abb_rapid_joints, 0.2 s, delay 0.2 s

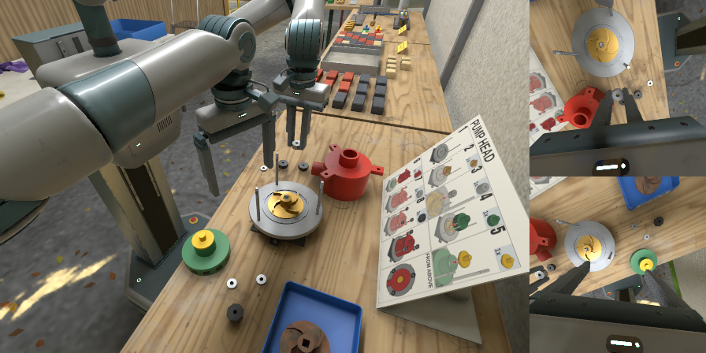R joints 111 30 -87 112 -68 95 -72, 506 -97 216, 1 1 -100, -42 -91 -1, 128. L joints 122 29 -109 108 116 -81 160, 543 119 176, -1 1 -100, -100 2 1, 24. Torso joints 631. Base. Camera 753 -444 586, -36 65 -67, 88 47 -2
T_ROB_R: MoveAbsJ [111.5,30.2,-86.7,111.7,-68.1,95.5,-71.7], vmax, fine, tool0;
T_ROB_R: g_MoveTo 127.7;
T_ROB_L: MoveAbsJ [121.7,29.5,-109.1,107.9,115.6,-80.7,160.2], vmax, fine, tool0;
T_ROB_L: g_MoveTo 24.0;
Set_torso [630.7];
Set_base [0.0,0.0,0.0];

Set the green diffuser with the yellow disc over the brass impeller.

T_ROB_R: MoveAbsJ [105.2,44.0,-84.5,128.2,-71.5,95.8,-93.8], vmax, fine, tool0;
T_ROB_L: MoveAbsJ [116.4,15.7,-109.1,99.3,113.9,-75.8,165.0], vmax, fine, tool0;
T_ROB_L: g_MoveTo 0.0;
Set_base [0.0,0.1,0.0];
